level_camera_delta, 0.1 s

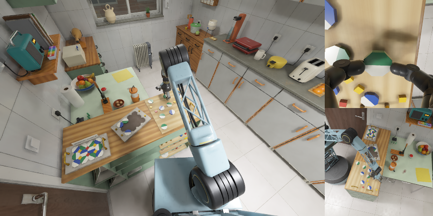R 34 854 824, 0 100 1, -33 -1 94, 43, tips 0 -36 158, 30 106 170, 0 30 160, -30 107 170. Base. Camera 908, 0 79 62, 100 0 0

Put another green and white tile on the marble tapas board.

R463496456500504500485t500502499i500501500m500496499r500500500 B500500500
